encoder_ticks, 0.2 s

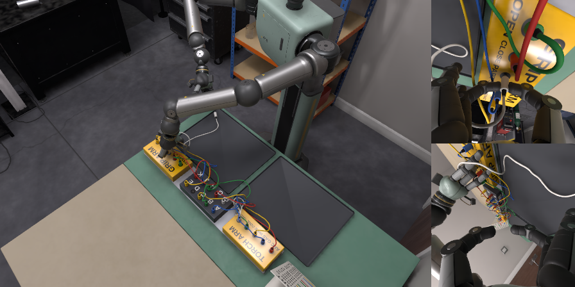R joints 83 54 -107 128 -12 -15 -66, 492 7 173, 38 78 -50, -69 -12 -71, 23, tips 0 -21 128, 23 102 129, 0 20 130, -23 100 132. L joints 89 7 -110 39 -64 23 -22, 719 89 70, 8 -22 -97, 87 50 -4, 8, tips 0 16 129, 23 -78 145, 0 -10 131, -23 -77 145. Torso joints 807. Base. Camera 914 938 1271, -27 -52 -81, -88 47 -1
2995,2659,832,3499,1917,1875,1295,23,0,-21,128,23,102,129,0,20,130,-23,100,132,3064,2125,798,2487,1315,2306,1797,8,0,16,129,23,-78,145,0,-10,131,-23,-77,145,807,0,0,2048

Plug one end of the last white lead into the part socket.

2995,2659,832,3498,1916,1875,1296,23,0,-22,129,23,102,130,0,20,131,-23,103,128,3060,2122,795,2481,1317,2308,1796,0,0,-3,116,23,-77,145,0,19,108,-23,-77,146,806,0,0,2048
